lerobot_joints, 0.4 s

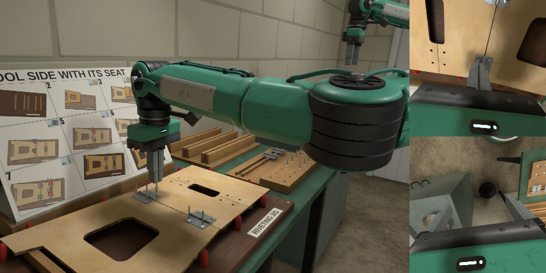R joints 142 64 -119 115 -63 99 -132, 458 -343 320, 0 0 -100, 0 100 0, 110. L joints 73 60 -68 72 80 -94 9, 648 548 74, 0 0 -100, 1 100 0, 2. Torso joints 578. Base. Camera 218 972 338, 56 -78 -27, -81 -59 4
{"right_j1.pos": 142.0, "right_j2.pos": 63.9, "right_j3.pos": -118.5, "right_j4.pos": 115.1, "right_j5.pos": -62.8, "right_j6.pos": 98.5, "right_j7.pos": -132.3, "right_grip.pos": 100, "left_j1.pos": 72.9, "left_j2.pos": 60.4, "left_j3.pos": -68.2, "left_j4.pos": 71.6, "left_j5.pos": 80.0, "left_j6.pos": -93.6, "left_j7.pos": 9.0, "left_grip.pos": 2, "t1.pos": 577.9, "forward.pos": 0.0, "left.pos": 0.0, "turn_left.pos": 0.0}

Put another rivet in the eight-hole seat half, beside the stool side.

{"right_j1.pos": 142.0, "right_j2.pos": 63.9, "right_j3.pos": -118.5, "right_j4.pos": 115.1, "right_j5.pos": -62.8, "right_j6.pos": 98.5, "right_j7.pos": -132.3, "right_grip.pos": 100, "left_j1.pos": 71.7, "left_j2.pos": 60.2, "left_j3.pos": -68.3, "left_j4.pos": 71.3, "left_j5.pos": 79.8, "left_j6.pos": -92.3, "left_j7.pos": 8.8, "left_grip.pos": 16, "t1.pos": 577.9, "forward.pos": 0.0, "left.pos": 0.0, "turn_left.pos": 0.0}
